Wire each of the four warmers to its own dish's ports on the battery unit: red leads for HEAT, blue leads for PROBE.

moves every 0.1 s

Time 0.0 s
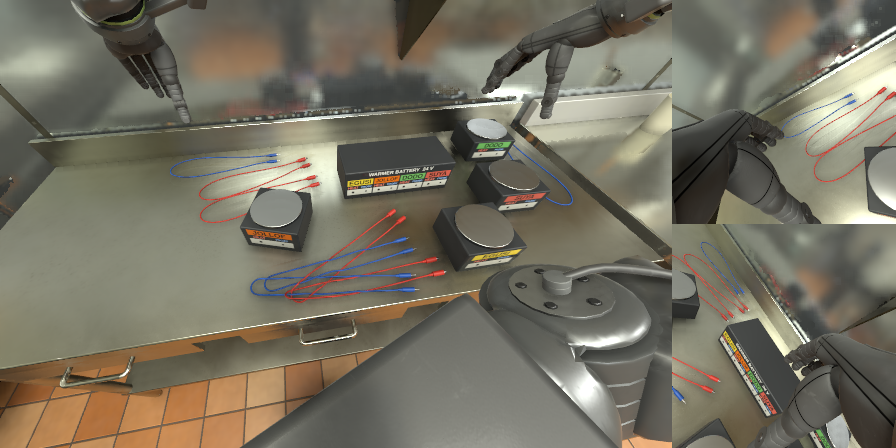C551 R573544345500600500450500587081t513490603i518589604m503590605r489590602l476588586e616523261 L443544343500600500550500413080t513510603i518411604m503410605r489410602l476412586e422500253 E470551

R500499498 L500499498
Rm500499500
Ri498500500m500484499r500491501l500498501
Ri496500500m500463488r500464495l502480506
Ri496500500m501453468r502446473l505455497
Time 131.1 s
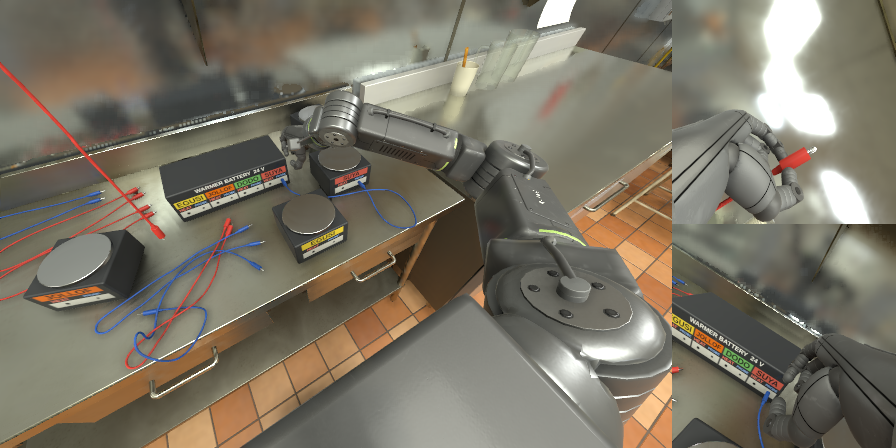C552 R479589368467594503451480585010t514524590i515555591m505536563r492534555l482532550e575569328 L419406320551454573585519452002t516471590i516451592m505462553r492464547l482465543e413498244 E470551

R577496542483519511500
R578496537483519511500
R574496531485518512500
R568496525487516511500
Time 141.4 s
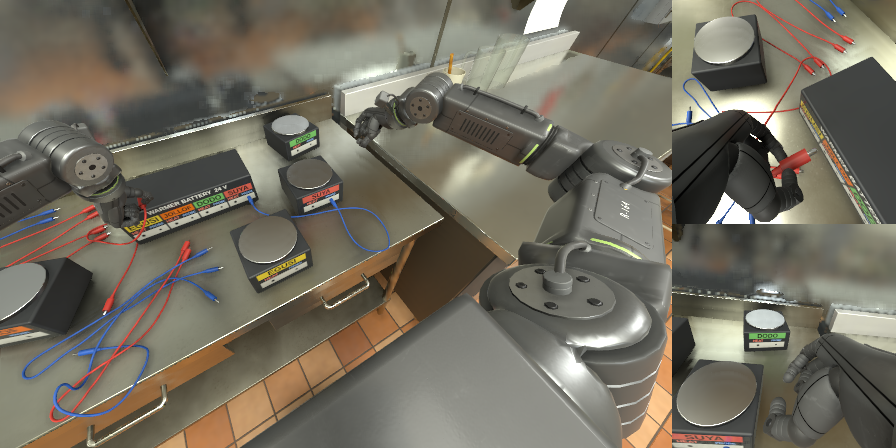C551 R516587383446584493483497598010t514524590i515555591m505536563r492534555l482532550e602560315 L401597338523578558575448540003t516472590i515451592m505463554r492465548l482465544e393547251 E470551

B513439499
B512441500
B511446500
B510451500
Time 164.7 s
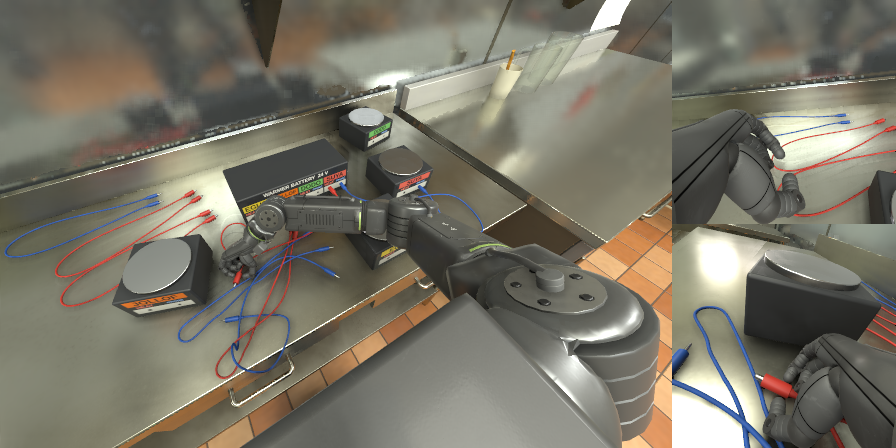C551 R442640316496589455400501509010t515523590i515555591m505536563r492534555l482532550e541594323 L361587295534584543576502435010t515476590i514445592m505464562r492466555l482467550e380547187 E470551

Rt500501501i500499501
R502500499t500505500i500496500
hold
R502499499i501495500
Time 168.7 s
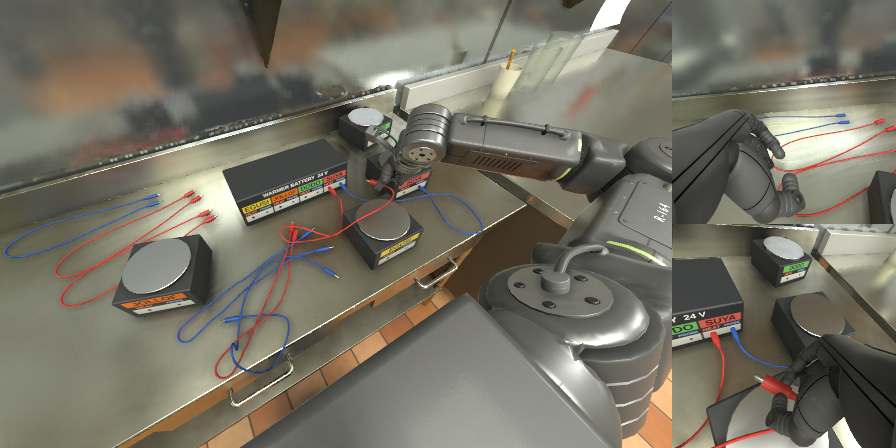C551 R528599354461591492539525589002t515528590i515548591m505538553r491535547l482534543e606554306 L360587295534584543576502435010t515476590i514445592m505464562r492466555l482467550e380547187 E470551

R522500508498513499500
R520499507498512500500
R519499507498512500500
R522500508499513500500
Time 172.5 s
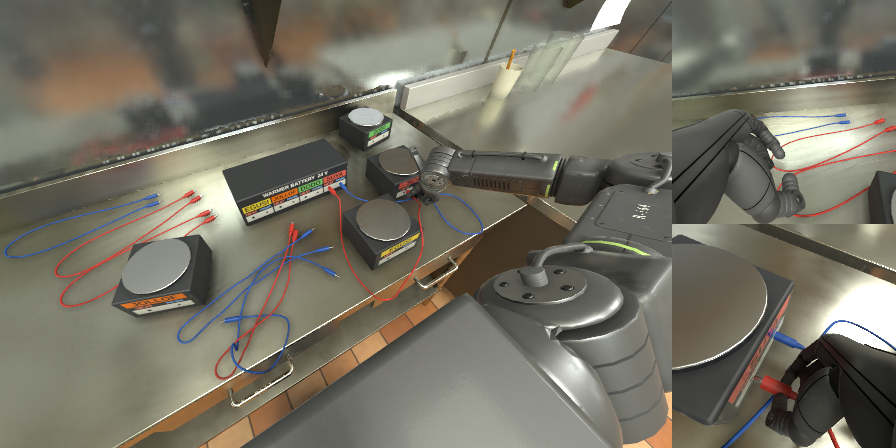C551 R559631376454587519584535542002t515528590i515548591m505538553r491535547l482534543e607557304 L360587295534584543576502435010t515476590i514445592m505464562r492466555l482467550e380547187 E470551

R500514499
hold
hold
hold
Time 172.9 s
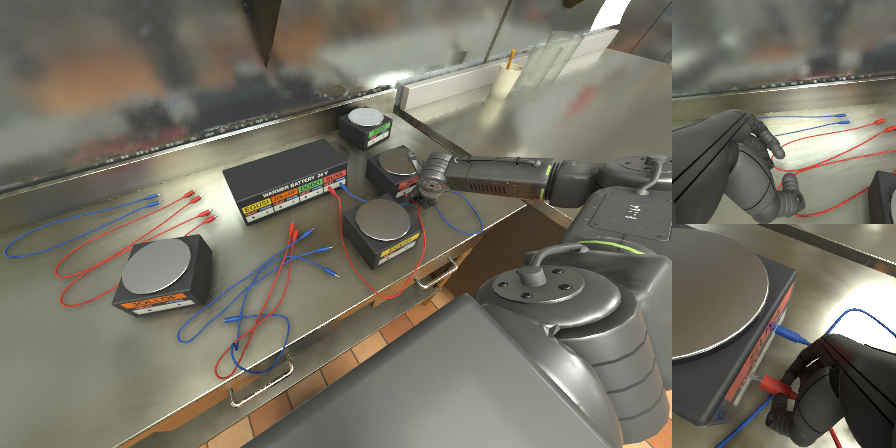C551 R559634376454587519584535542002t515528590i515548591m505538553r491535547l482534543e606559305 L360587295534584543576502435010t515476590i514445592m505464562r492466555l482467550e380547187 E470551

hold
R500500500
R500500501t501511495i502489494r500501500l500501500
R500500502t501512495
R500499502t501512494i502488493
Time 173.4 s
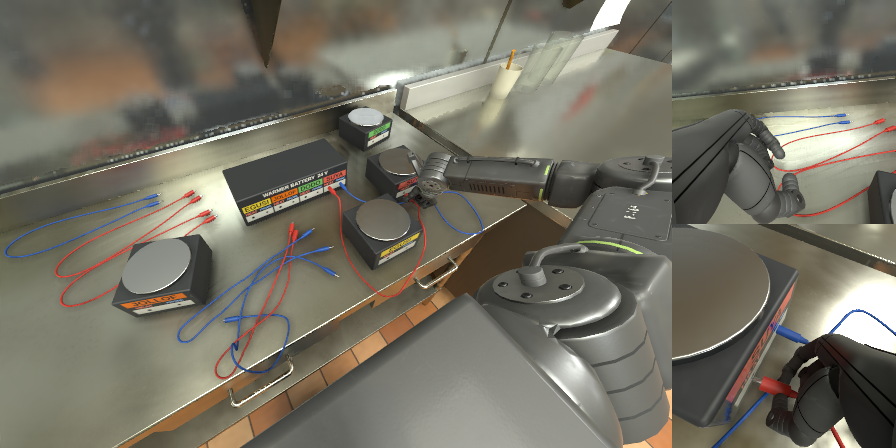C551 R559634376454587519584535542002t515528590i517548591m505538553r491536547l482535543e606559306 L360587295534584543576502435010t515476590i514445592m505464562r492466555l482467550e380547187 E470551

R499499503
R499499503
R499499503
hold
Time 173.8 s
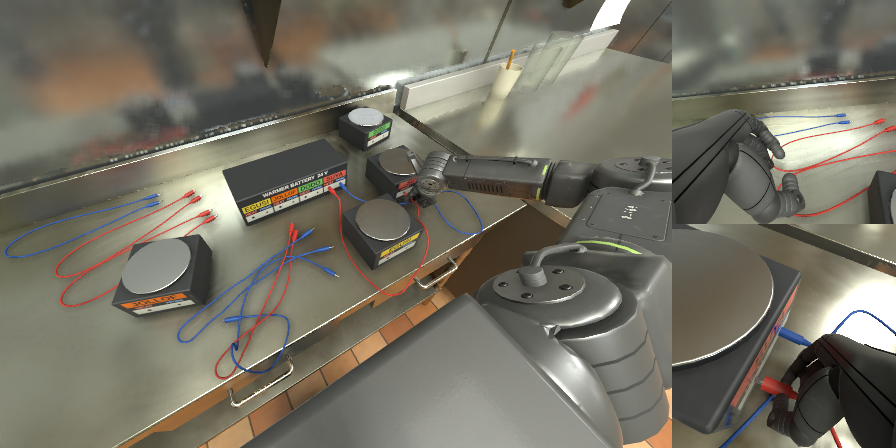C551 R559635377454587519584535542002t514528590i515548591m505538553r491536547l481535543e606560306 L360587295534584543576502435010t515476590i514445592m505464562r492466555l482467550e380547187 E470551

hold
hold
R498499500499504499500t503517490i504483489
R498499501497507498500t504521488i505480486
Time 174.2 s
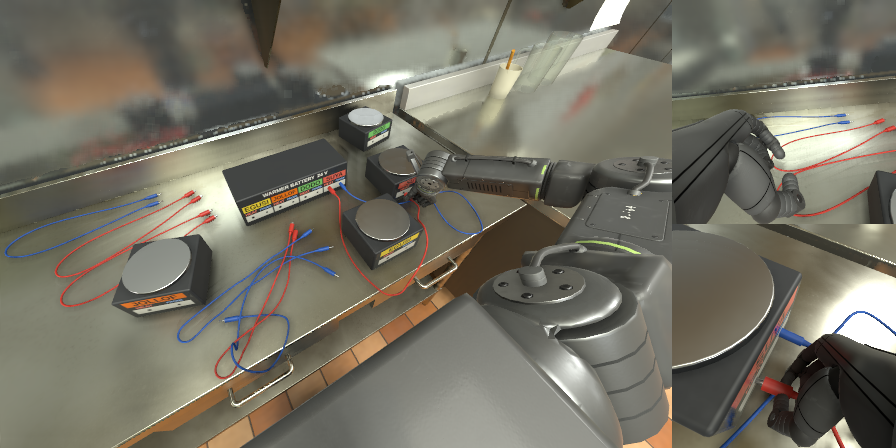C551 R559634378455587519584535541001t513529590i515548591m505538553r491536547l481535543e605560307 L360587295534584543576502435010t515476590i514445592m505464562r492466555l482467550e379547187 E470551

R497499502t504521487
R496499503
R496499504t505521487i505480485
R495499504
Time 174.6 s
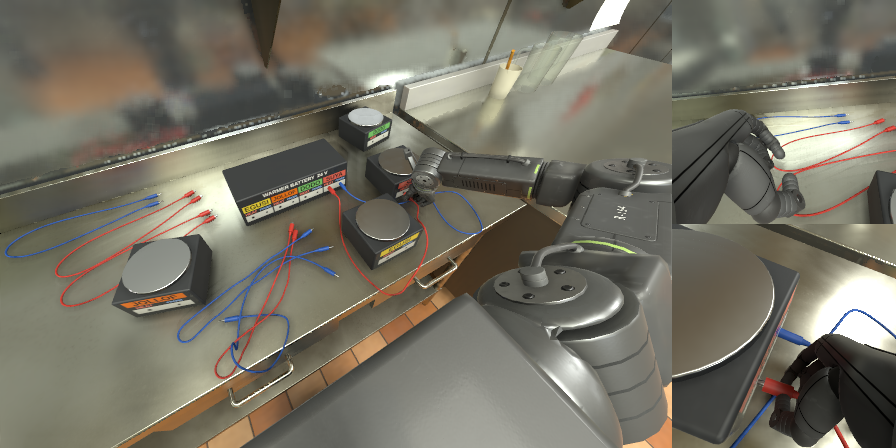C551 R558634379457588519587534536001t512529590i515547591m505538553r491536547l481535543e604562308 L360587295534584543576502435010t515476590i514445592m505464562r492466555l482467550e379547187 E470551

hold
hold
hold
hold
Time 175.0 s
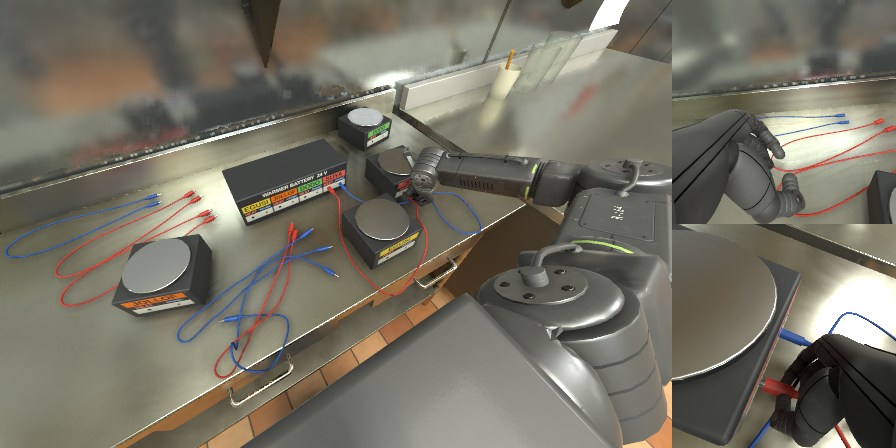C551 R558634379457588519587534535001t512529589i515548591m505538553r491536547l481535543e603563309 L360587295534584543576502435010t515476590i514445592m505464562r492466555l482467550e379547188 E470551

R499500501i505480486
R501500499t505515492i503486491m500500503r500500501l501499502
Rt504505498i501496497m500498506r500498505l501497503
Rt503498501i500504500m500499506r500499505l500499505
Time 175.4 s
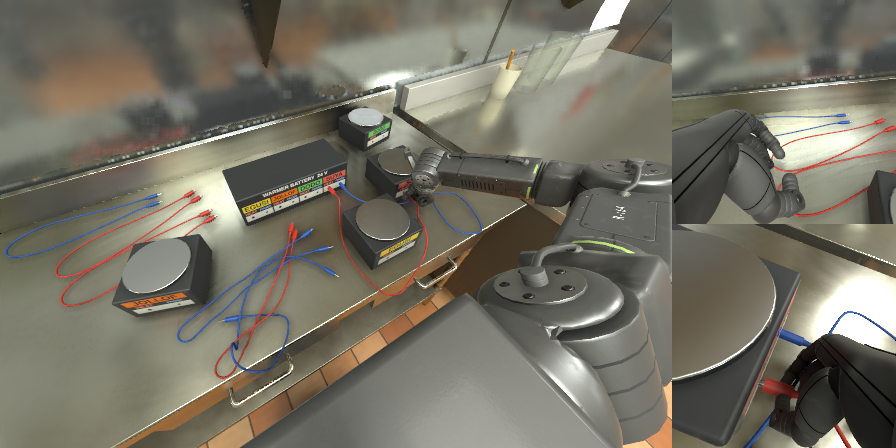C551 R558634379457588520587534536001t512529590i515548591m505537554r491536548l482535544e603562308 L360587295534584543576502435010t515476590i514445592m505464562r492466555l482467550e379547188 E470551

R502500496t502497501i499504500m500500505r500499504l500499503
R504500492t502498501i499504500m500501505l500500502
R505499488503496502500r500500502l500500501
R505497487505492503500i500501500m500500502l500500501
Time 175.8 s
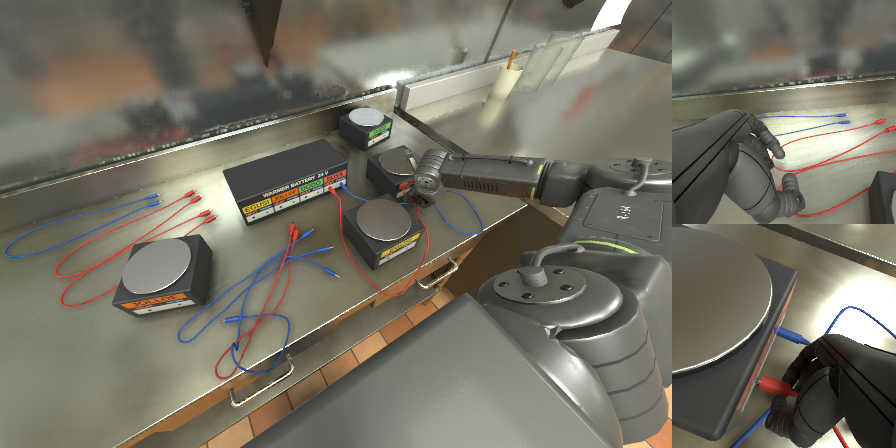C552 R559635377457588520587534537006t515526591i515553591m505537562r491534553l482533548e605561306 L360587295534584543576502435010t515476590i514445592m505464562r492466555l482467550e380547187 E470551

R503497490505492503500i500499500m500500501r500500502l500500501
Rl501500501
Rl501500501
Rr500500501
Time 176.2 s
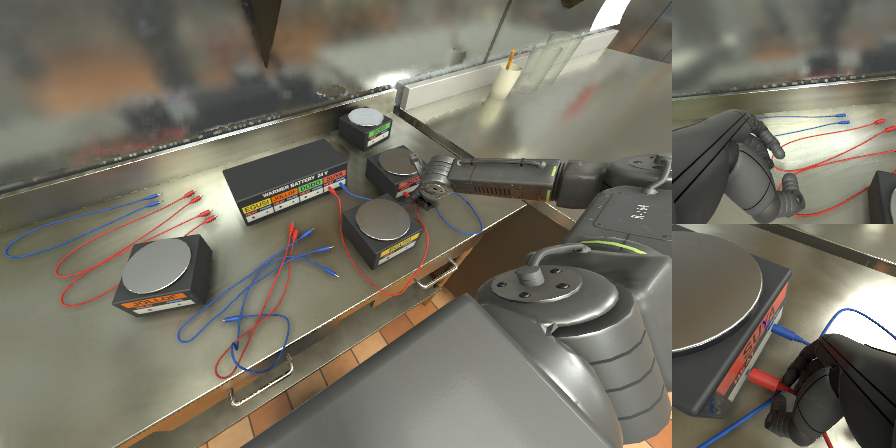C551 R560634375454586521583534544005t515526591i515552591m505536562r492534554l482533549e607558304 L360587295534584543576502435010t515476590i514445592m505464562r492466555l482467550e380547187 E470551

Rr500499501l500500501
hold
Rt500502500i500497500
R501499499t500504500i501495500
R502500499t500504500
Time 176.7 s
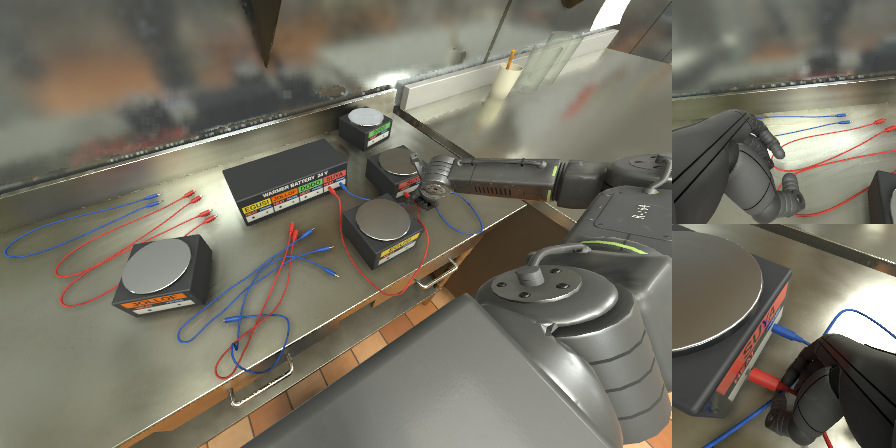C551 R560634375453586520583535544003t515528591i515550592m505536562r492534555l482533550e607557304 L360587295534584543576502435010t515476590i514445592m505464562r492466555l482467550e380547187 E470551

Rt500504500i501495500
Rt500503500i501495500
Rt500498500i500499500
Rt500503497i500495497m500500499r500500499
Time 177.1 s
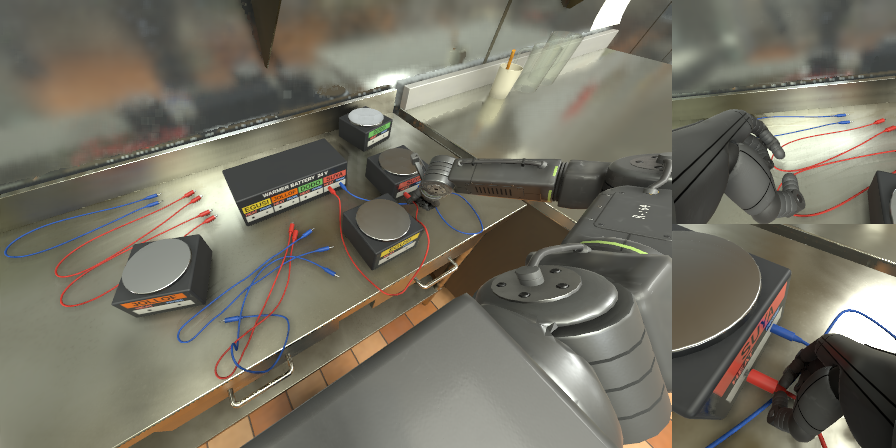C551 R560634375453586520583535544000t515531591i516547593m505536562r492534555l482533550e607557304 L360587295534584543576502435010t515476590i514445592m505464562r492466555l482467550e380547187 E470551

Rt501508495i501492495m500500497r500500498l501500498
R500499500t501512494i502489494r500500497
R498499502m500500497
R496498504t501510495i502491495m500500497r500500498l500500498
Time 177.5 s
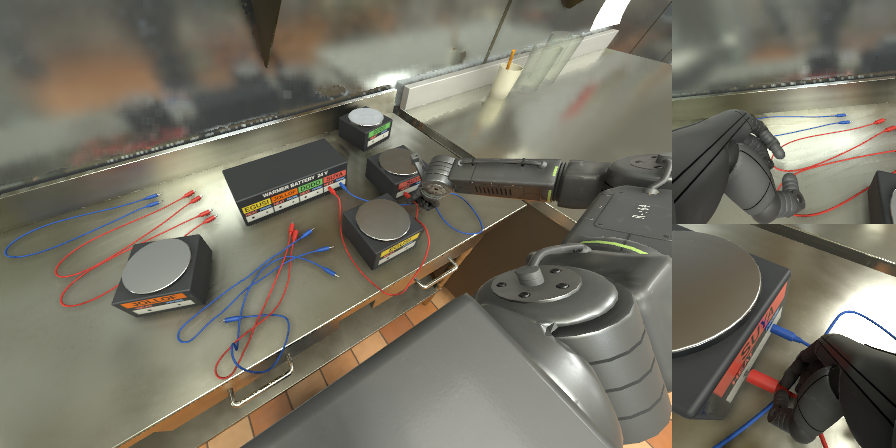C551 R560634375453586520583535544000t515531590i516545591m505537559r492533553l482533548e607557304 L360587295534584543576502435010t515476590i514445592m505464562r492466555l482467550e380547187 E470551

R494499507r500500498
R494499508m500500497r500500498l500500498
R494499508r500500498l501501498
hold
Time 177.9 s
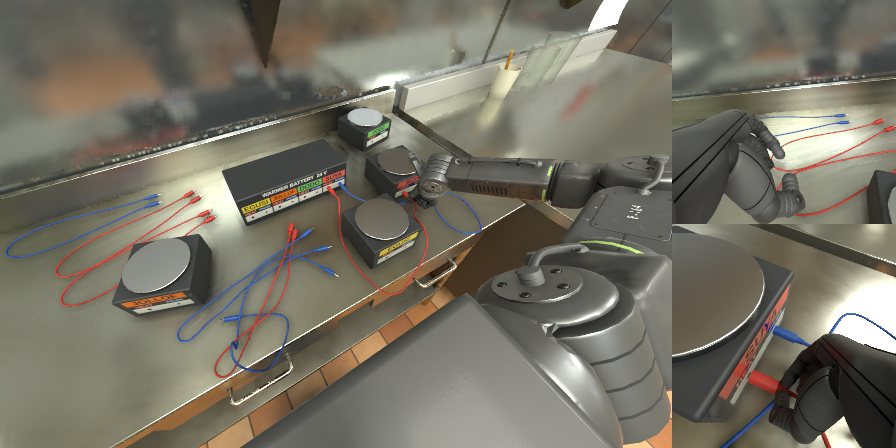C551 R559634377453586520583535544000t514532590i516545591m506537556r492533551l482534546e606559306 L360587295534584543576502435010t515476590i514445592m505464562r492466555l482467550e379547188 E470551

R498500501m500500498r500500498l500501498
R500498497
R501498496
Rm500501499r500501499l500501499
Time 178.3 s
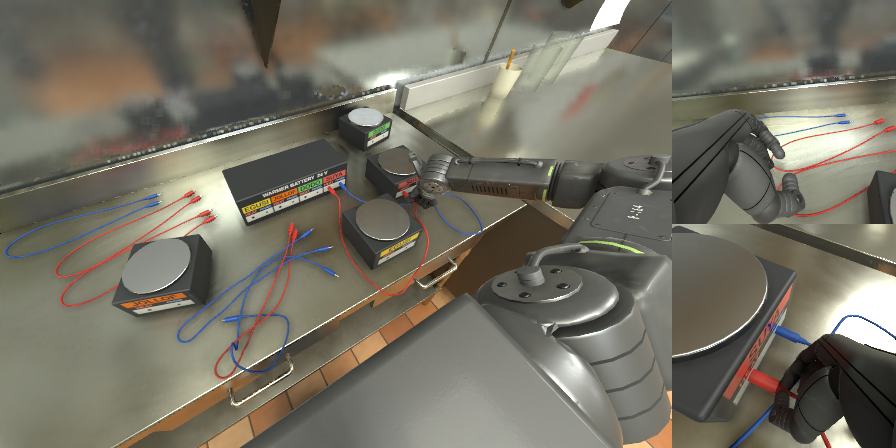C551 R559634376453586520583535544000t514532590i516545591m506537554r492533549l482534544e606558305 L360587295534584543576502435010t515476590i514445592m505464562r492466555l482467550e379547187 E470551

hold
hold
hold
Rm500500499r500501499
hold
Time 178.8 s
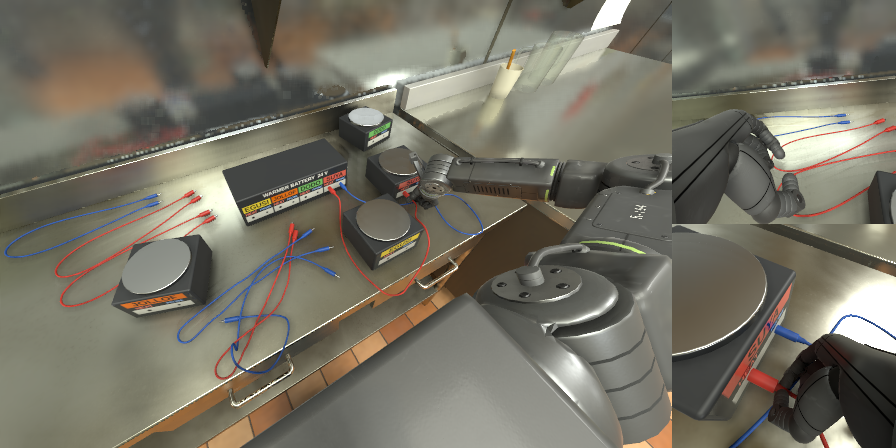C551 R559634375453586520583535544000t515532590i516545591m506538553r492535548l482535543e607558304 L360587295534584543576502435010t515476590i514445592m505464562r492466555l482467550e380547187 E470551

Rt501506497i501495496m500500502r500500501l500499501
Rt500498500i500503499m500499506r500499503l500499502
R500499499t500492502i499509500m500500507r500499507l500499504
Rt500491501i499510500l501498505
Rm500500505
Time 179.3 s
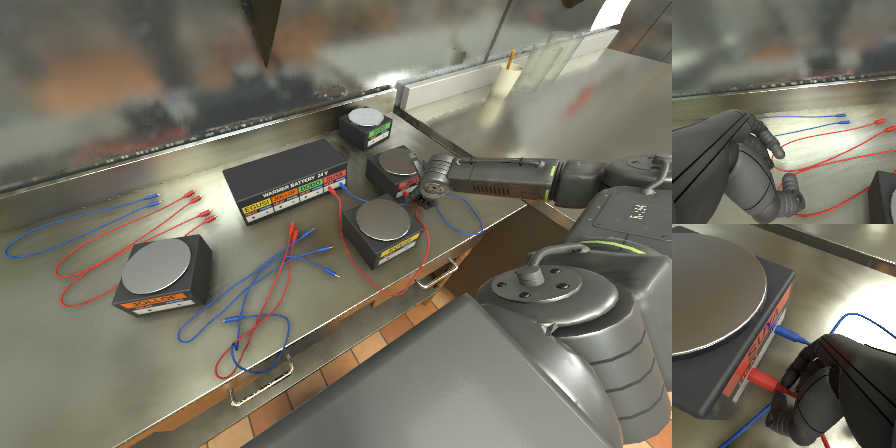C551 R559634376453586520583535544006t515526591i515553591m506537559r492534553l482534547e607558305 L360587295534584543576502435010t515476590i514445592m505464562r492466555l482467550e380547187 E470551

Rt500497499i500503500r500500502
Rt500500499l500500502
Rl500500501
hold
R501498499
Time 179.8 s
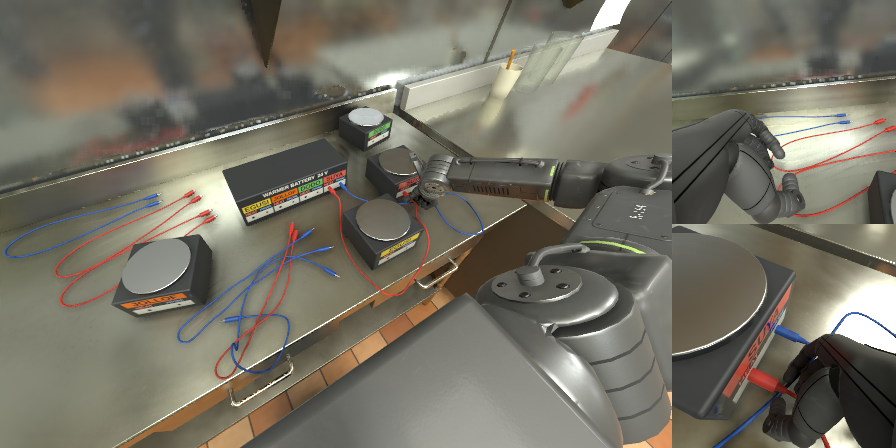C551 R559634376453586520583535544010t515524590i515556591m506537563r492534555l482533550e607558305 L360587295534584543576502435010t515476590i514445592m505464562r492466555l482467550e380547187 E470551

R503495498
R505491497
R507485494
R508481490
